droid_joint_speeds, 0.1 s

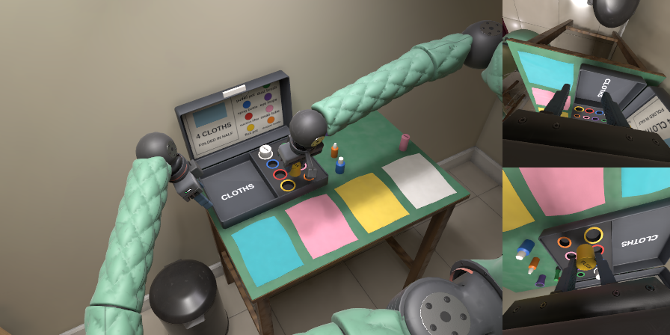R joints 103 2 -95 104 81 -84 96, 623 281 115, 34 4 -94, -13 99 0, 34. L joints 103 91 -91 114 112 -90 -57, 579 554 155, 4 -34 -94, 99 12 0, 59. Torso joints 465. Camera -104 559 959, 66 -14 -73, -30 -95 -9

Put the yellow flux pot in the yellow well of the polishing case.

[-0.04, -0.11, -0.13, -0.06, -0.07, 0.12, 0.07, 0.73, 0.00, 0.00, 0.00, 0.00, 0.00, 0.00, 0.00, 0.46, 0.004]
